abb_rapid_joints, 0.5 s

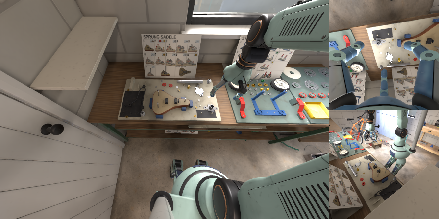R joints 0 2 111 0 60 -60, 392 0 281, 0 0 -100, 49 87 0, 99, tips 0 -58 147, 50 29 147, -50 29 147. Torso joints 283. Base. Head 10 62. Camera 34 218 695, 46 8 -88, 17 -99 0
MoveAbsJ [-0.3,1.9,110.7,0.0,60.0,-60.1], vmax, fine, tool0;
g_MoveTo 99.4;
Set_thumb [0.0,-58.4,146.7];
Set_index [49.7,28.7,146.8];
Set_middle [-49.7,28.7,146.8];
Set_torso [283.2];
Set_base [0.0,0.0,0.0];
Set_head [9.7,62.3];

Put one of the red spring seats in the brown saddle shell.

MoveAbsJ [-0.5,2.0,110.7,-0.2,60.0,-59.8], vmax, fine, tool0;
g_MoveTo 100.0;
Set_thumb [0.0,-58.6,146.7];
Set_index [50.0,29.0,146.8];
Set_middle [-50.0,29.0,146.8];
Set_base [32.7,61.6,3.4];
